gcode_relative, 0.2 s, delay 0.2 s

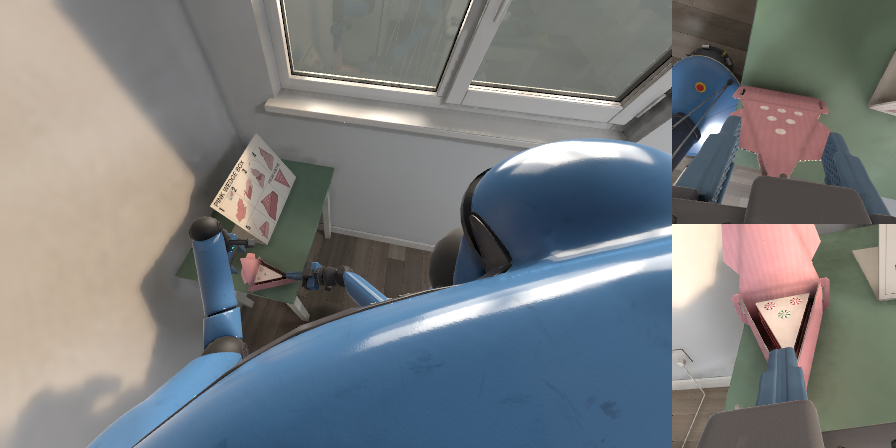R 410 -1 79, 55 76 -35, 81 -58 0, 0. L 510 139 187, 0 1 -100, 81 -58 0, 70. Base. Camera 90 -31 939, 44 -24 -86, -48 -88 0

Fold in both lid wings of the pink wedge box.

T1 G91 G1 X0.4 Y0.2 Z-1.2
T2 G91 G1 X-5.0 Y-6.1 Z-2.5
